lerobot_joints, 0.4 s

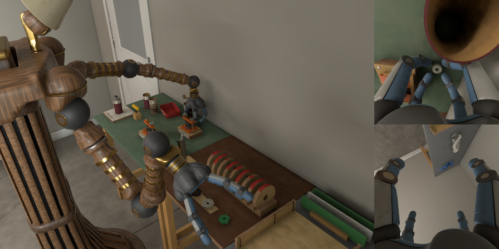R joints 51 31 15 132 -4 -107 -17, 370 -834 430, 37 -73 -57, 39 -44 81, 195, tips 0 -110 179, 109 0 179, 0 109 179, -109 0 179. L joints 24 77 -110 39 98 -67 -105, 874 312 25, 0 0 -100, 51 86 0, 42, tips 0 31 178, 31 0 179, 0 -30 179, -32 0 179. Torso joints 425. Base. Camera 14 -1404 1131, 36 78 -51, 89 -46 -7
{"right_j1.pos": 51.3, "right_j2.pos": 30.5, "right_j3.pos": 15.4, "right_j4.pos": 132.3, "right_j5.pos": -3.5, "right_j6.pos": -106.5, "right_j7.pos": -16.8, "right_grip.pos": 100, "right_thumb_x.pos": 0.0, "right_thumb_y.pos": -109.6, "right_thumb_z.pos": 178.9, "right_index_x.pos": 109.4, "right_index_y.pos": 0.0, "right_index_z.pos": 179.0, "right_middle_x.pos": 0.0, "right_middle_y.pos": 109.4, "right_middle_z.pos": 179.0, "right_ring_x.pos": -109.4, "right_ring_y.pos": 0.0, "right_ring_z.pos": 179.0, "left_j1.pos": 23.7, "left_j2.pos": 76.9, "left_j3.pos": -110.5, "left_j4.pos": 38.9, "left_j5.pos": 97.8, "left_j6.pos": -67.0, "left_j7.pos": -104.8, "left_grip.pos": 21, "left_thumb_x.pos": 0.0, "left_thumb_y.pos": 31.3, "left_thumb_z.pos": 178.5, "left_index_x.pos": 31.3, "left_index_y.pos": -0.1, "left_index_z.pos": 178.8, "left_middle_x.pos": -0.2, "left_middle_y.pos": -30.1, "left_middle_z.pos": 179.2, "left_ring_x.pos": -32.0, "left_ring_y.pos": 0.0, "left_ring_z.pos": 178.7, "t1.pos": 425.4, "forward.pos": 0.0, "left.pos": 0.0, "turn_left.pos": 0.0}

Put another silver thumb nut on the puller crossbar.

{"right_j1.pos": 51.3, "right_j2.pos": 30.5, "right_j3.pos": 15.5, "right_j4.pos": 132.3, "right_j5.pos": -3.5, "right_j6.pos": -106.5, "right_j7.pos": -16.7, "right_grip.pos": 100, "right_thumb_x.pos": 0.0, "right_thumb_y.pos": -109.6, "right_thumb_z.pos": 178.9, "right_index_x.pos": 109.4, "right_index_y.pos": 0.0, "right_index_z.pos": 179.0, "right_middle_x.pos": 0.0, "right_middle_y.pos": 109.4, "right_middle_z.pos": 179.0, "right_ring_x.pos": -109.4, "right_ring_y.pos": 0.0, "right_ring_z.pos": 179.0, "left_j1.pos": 23.5, "left_j2.pos": 76.4, "left_j3.pos": -110.4, "left_j4.pos": 38.3, "left_j5.pos": 97.5, "left_j6.pos": -66.6, "left_j7.pos": -105.0, "left_grip.pos": 15, "left_thumb_x.pos": 0.0, "left_thumb_y.pos": 24.8, "left_thumb_z.pos": 178.4, "left_index_x.pos": 23.4, "left_index_y.pos": -0.1, "left_index_z.pos": 178.9, "left_middle_x.pos": -0.2, "left_middle_y.pos": -22.7, "left_middle_z.pos": 178.6, "left_ring_x.pos": -24.4, "left_ring_y.pos": 0.0, "left_ring_z.pos": 178.8, "t1.pos": 425.4, "forward.pos": 0.0, "left.pos": 0.1, "turn_left.pos": 0.0}
